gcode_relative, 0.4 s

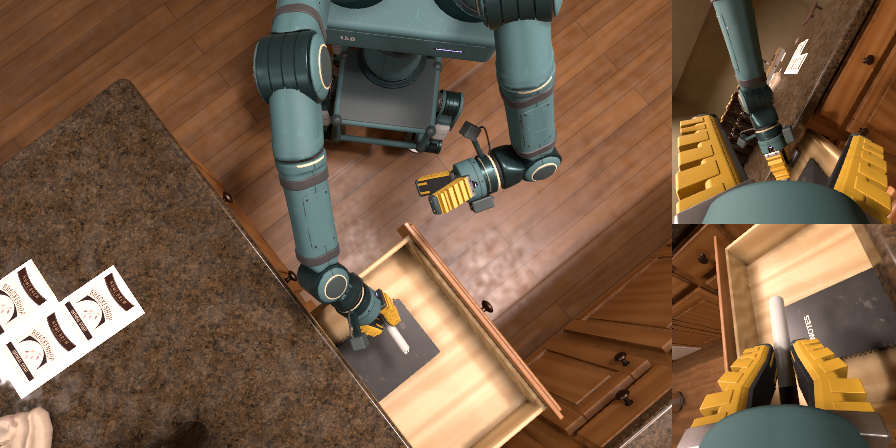R 749 17 928, 34 62 -71, 59 -73 -35, 12. L 525 52 1055, 45 -89 -11, -38 -8 -92, 85. Camera 694 -85 1972, -11 -1 -99, -12 99 0

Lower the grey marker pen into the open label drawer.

T1 G91 G1 X0.5 Y67.9 Z-22.7 A-6.8 B-8.3 C11.8 S5.8
T2 G91 G1 X-3.1 Y5.9 Z0.4 A-0.1 B0.0 C-0.3 S84.8
